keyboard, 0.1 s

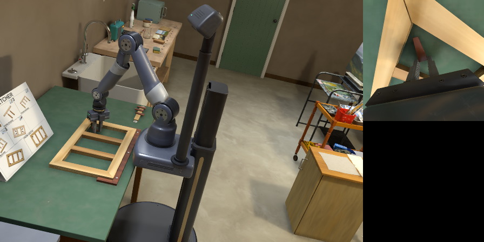R -280 982 1615, 1 100 -2, 78 0 63, 22. Base. Camera 1002, 9 46 88, 98 -20 0

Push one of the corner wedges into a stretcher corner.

> a1 f2 w3 x22
